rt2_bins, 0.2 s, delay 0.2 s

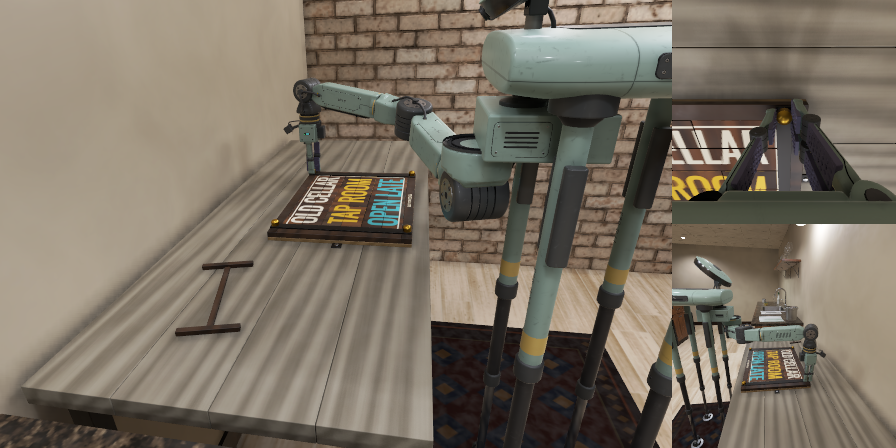R 682 -477 48, 0 0 -100, 0 -100 0, 18. Base. Camera 331 846 479, 19 -89 -42, -98 -19 -4

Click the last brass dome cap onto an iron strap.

0 128 128 126 128 128 128 234 128 128 128
